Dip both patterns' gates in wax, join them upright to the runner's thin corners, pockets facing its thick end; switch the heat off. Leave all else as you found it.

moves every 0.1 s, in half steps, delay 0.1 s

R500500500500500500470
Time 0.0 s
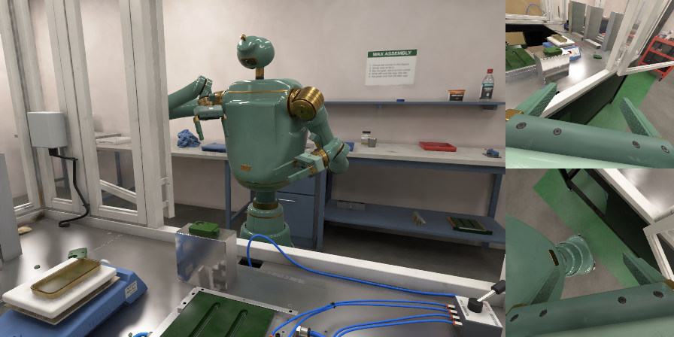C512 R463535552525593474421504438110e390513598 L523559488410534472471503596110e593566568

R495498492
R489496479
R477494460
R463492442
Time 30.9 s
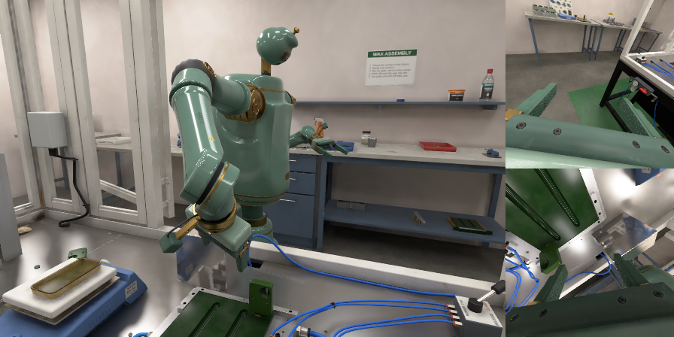C512 R482573385504582557426464557081e468485413 L602559588556534424419503442110e503566629

R442488533503522530500
R441490534501520529500
R441492534501520529500
R441494534501522529500
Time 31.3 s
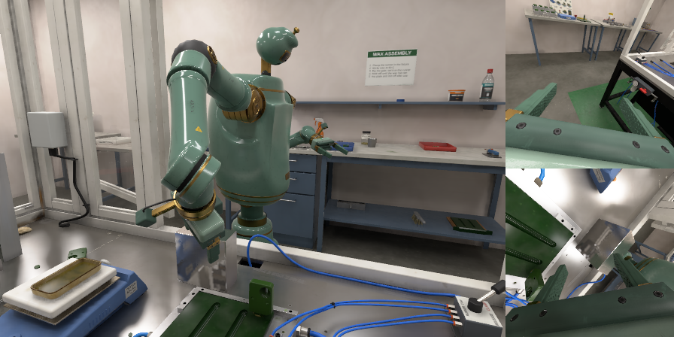C512 R470570392495582558446449567081e468477416 L602559588556534424419503442110e503566629

R440498536499522528500
R440500536499522528500
R439500538498522529500
R436502538497522528500
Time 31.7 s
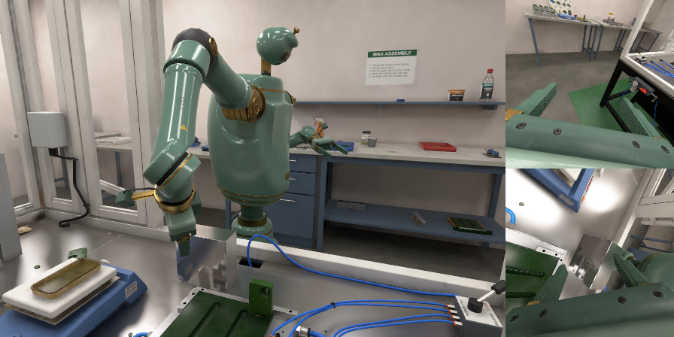C512 R457570400488580559470440574081e468472417 L602559588556534424419503442110e503566629

R438506539495522527500
R439506538495522527500
R436508538495522527500
R436510538496522526500
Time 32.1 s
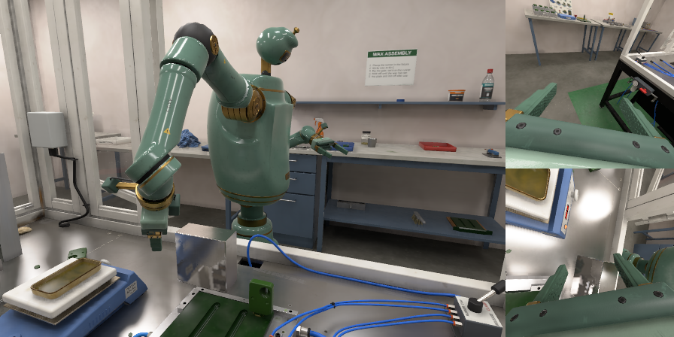C512 R443572408481579559496439579081e468471418 L602559588556534424419503442110e503566629

R435512540494524525500
R435512540493524526500
R434514542493524526500
R434516542491524525500
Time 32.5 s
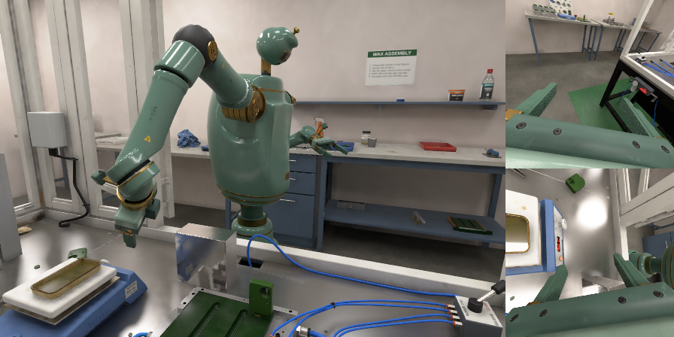C512 R428575417477577560523445580081e467473417 L602559588556534424419503442110e503566629

R435518540491524525500
R435520540491524525500
R433522541490524524500
R433522541491524523500
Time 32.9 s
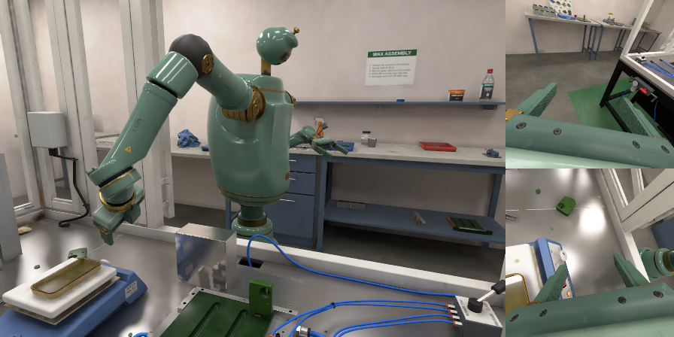C512 R414580426474576559547456577081e465479416 L602559588556534424419503442110e503566629

R432524542491524523500
R432526542491526523500
R433528541488526523500
R431532540488526523500
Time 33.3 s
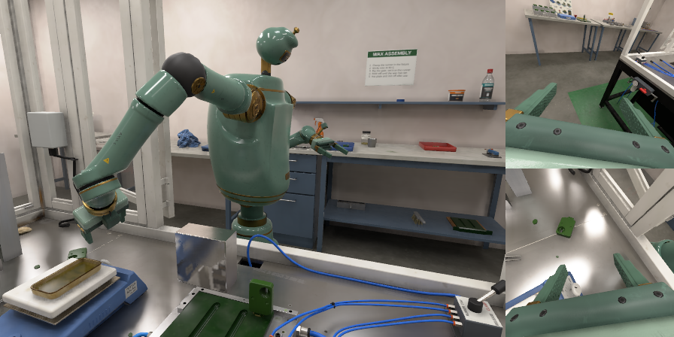C512 R399585435473576559568471568081e460490415 L602559588556534424419503442110e503566629

R431534540489526521500
R430536537490526520500
R431536535490524520500
R435538533488524519500e470582526
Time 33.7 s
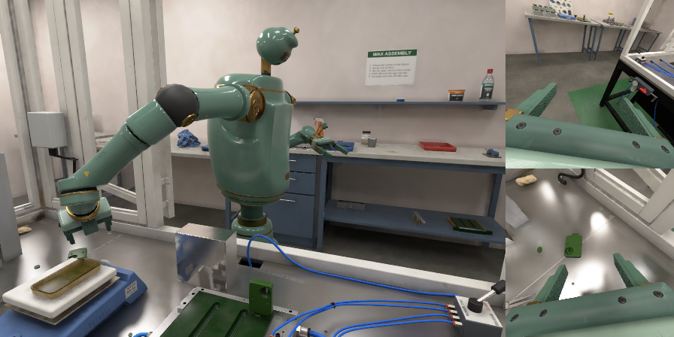C512 R383593444473576559584488553081e455509417 L602559588556534424419503442110e503566629

R447534529491520515500e465560530
R461524521494514510500
R479514511497508505500
hold
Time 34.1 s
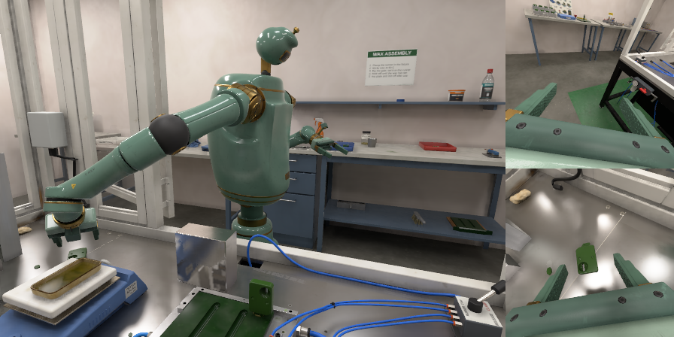C512 R373600450474576559591499542081e449520423 L602559588556534424419503442110e503566629

hold
hold
hold
R496516502
R490534505
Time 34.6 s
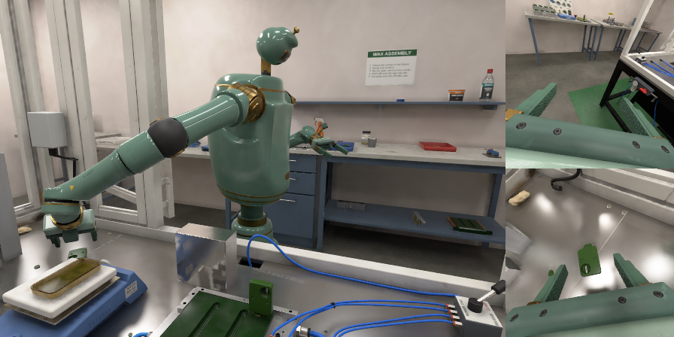C512 R373600450474576559591500541081e449521423 L602559588556534424419503442110e503566629

R486544508
R485546512499500502500
R489540514
R492528514
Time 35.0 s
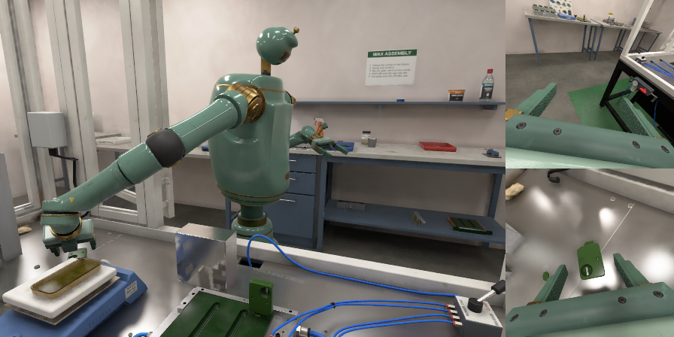C512 R370610452474576559591500541081e445529430 L602559588556534424419503442110e503566629

R496514510
hold
hold
R500500500
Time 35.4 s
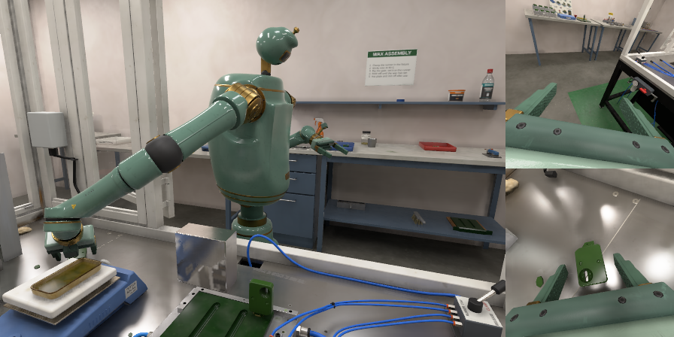C512 R369613454474576559591500541081e444531431 L602559588556534424419503442110e503566629

hold
R500500500500500500460
R500500500500500500460
R500500500500500500460
R500498500500500500460
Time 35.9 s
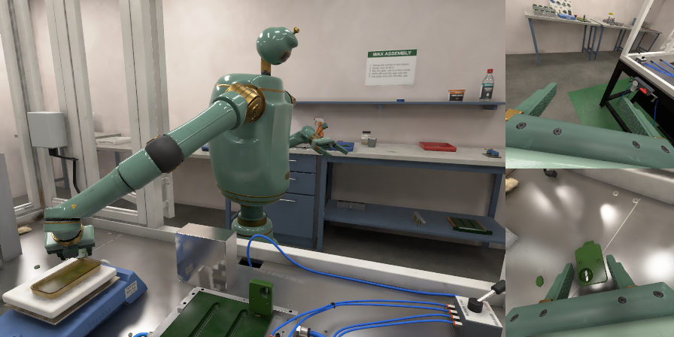C512 R369613454473576559591500541047e444531431 L602559588556534424419503442110e503566629

R500498500500500500490
R500500500500500500490
R500496500500500500490
R500482500
R500466500
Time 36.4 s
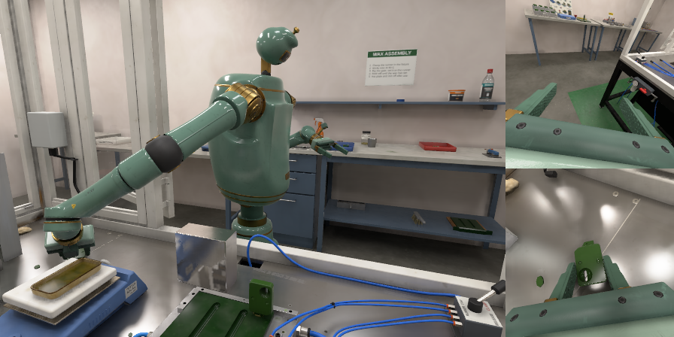C512 R369611454473577559591500541047e445530430 L602559588556534424419503442110e503566629

R503444499
R505430496501498498500
R509436489504492493500
R510448483510482487500
